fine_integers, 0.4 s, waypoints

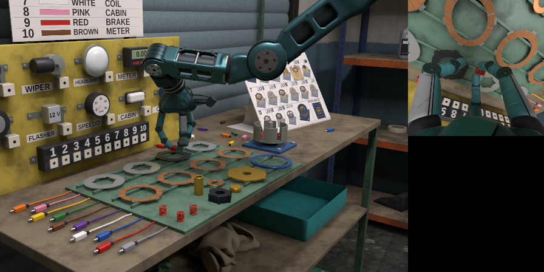R 544 162 76, 0 -1 -100, 0 100 -1, 27, tips 0 -31 152, 12 7 155, -17 10 153. Base. Camera -205 1055 414, 57 -78 -26, -80 -60 1
54407,16214,7579,71,31408,-112,2654,0,-3138,15224,1189,687,15462,-1697,980,15294,0,0,0

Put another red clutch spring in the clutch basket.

54168,16535,8979,-332,31242,-439,2481,0,-3091,15221,1065,588,15312,-1563,875,15238,57,-1,1
